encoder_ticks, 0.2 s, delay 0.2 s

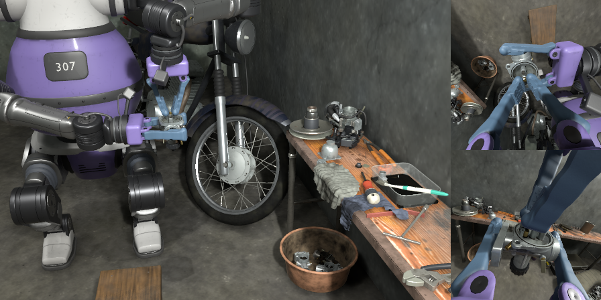R joints 48 -11 -67 50 -40 29 -102, 506 283 206, 10 99 0, 99 -10 0, 84. L joints 90 45 -91 91 97 -95 -132, 503 261 251, -15 -1 -99, 3 -100 1, 5. Torso joints 5. Camera 1535 204 615, -89 16 -42, 19 98 -3
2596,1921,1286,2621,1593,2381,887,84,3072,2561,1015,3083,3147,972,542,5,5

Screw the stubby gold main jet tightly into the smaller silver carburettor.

2603,1924,1279,2627,1592,2377,897,74,3065,2552,1014,3087,3121,956,363,0,6
